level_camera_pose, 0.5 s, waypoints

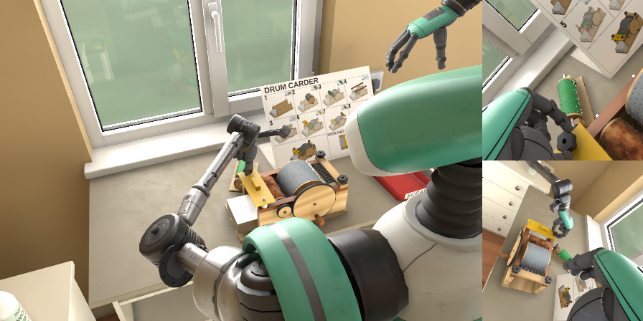R 413 374 868, -1 100 -1, -100 -1 -4, 96, tips 15 -12 123, 21 106 124, 4 106 125, -13 107 122, -28 104 102. L -11 659 858, -1 100 -1, 6 0 -100, 9, tips 8 -30 124, 22 -64 126, 7 -44 69, -10 -42 61, -22 -40 55. Base. Camera 1655, -3 59 80, 100 5 0
R603594467499600499400499496096t500500500i500500500m500500500r500500500l500500500 L497665465499600499506500400009t500500500i500500500m500500500r500500500l500500500 B500500500

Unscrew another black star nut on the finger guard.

L497665465499600500506500400016t507505500i493494500m500500499
